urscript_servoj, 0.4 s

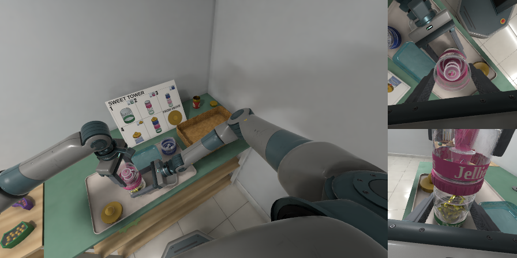R joints 61 19 -119 87 -126 -14 3, 483 150 848, 4 93 -37, 100 -4 0, 82. L joints 57 35 -71 121 66 -102 145, 482 141 978, 0 0 -100, -91 41 0, 81. Torso joints 858. Camera 129 -27 1580, 61 -23 -76, -36 -93 0
servoj([1.0625, 0.3269, -2.0820, 1.5174, -2.2009, -0.2499, 0.0574]) # right
rq_move(92) # right
servoj([0.9882, 0.6099, -1.2329, 2.1119, 1.1500, -1.7864, 2.5273]) # left
rq_move(94) # left
set_torso([0.858])

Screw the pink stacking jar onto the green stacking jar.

servoj([1.0623, 0.3274, -2.0814, 1.5179, -2.2003, -0.2485, 0.0573]) # right
rq_move(111) # right
servoj([0.9744, 0.6090, -1.2413, 2.1008, 1.1304, -1.7727, 2.5178]) # left
rq_move(113) # left
